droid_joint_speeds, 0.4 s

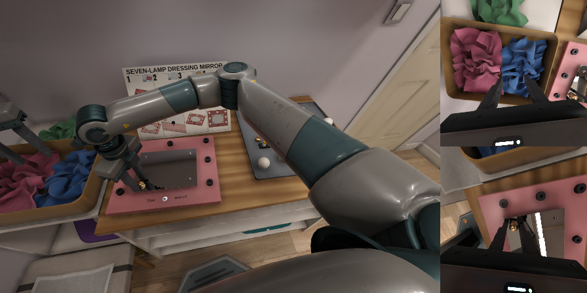R joints 87 -1 -94 97 -94 87 -140, 483 144 57, 0 0 -100, 85 -52 0, 33. L joints 83 57 -71 96 87 -104 44, 611 413 155, 0 0 -100, 12 -99 0, 60. Torso joints 646. Base. Head -19 49. Camera 129 -22 568, 62 -21 -76, -33 -95 0

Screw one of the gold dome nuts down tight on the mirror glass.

[0.01, 0.00, -0.01, 0.00, 0.01, -0.01, -0.54, 0.74, 0.00, 0.00, 0.00, 0.00, 0.00, 0.00, 0.00, 0.53, 0.000, 0.000, 0.000, 0.000, 0.00, 0.00]
